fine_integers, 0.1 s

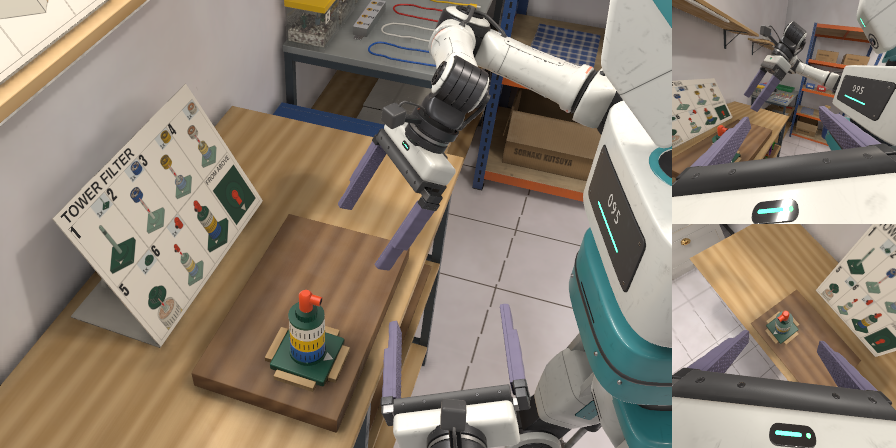R 477 -57 1101, 46 19 -87, 39 -92 0, 128. L 379 157 1144, -7 -100 -7, -95 4 31, 128. Camera 518 733 1862, 0 -73 -69, -100 -1 1
47693,-5741,110081,-28841,-5861,-7697,12800,37854,15661,114387,13579,-10559,8975,12800

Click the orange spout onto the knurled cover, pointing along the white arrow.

done
